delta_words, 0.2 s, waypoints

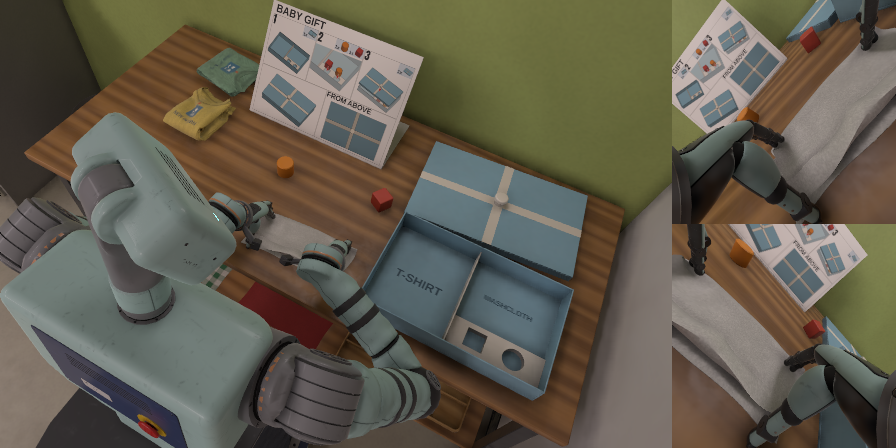R 58 982 535, 1 100 2, 47 -2 88, 81, tips 13 -10 103, 18 89 104, 4 90 105. L -116 982 628, 0 100 1, -47 1 -88, 81, tips 13 11 103, 18 -88 105, 3 -91 104. Base. Camera 994, 5 83 55, 100 -7 0

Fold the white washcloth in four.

R left 1 down 1 near 4 tipaway 0t500500500i500500500m499496501 L left 1 down 1 near 4 tipaway 0t500500501i500497499m500506502 B500500500
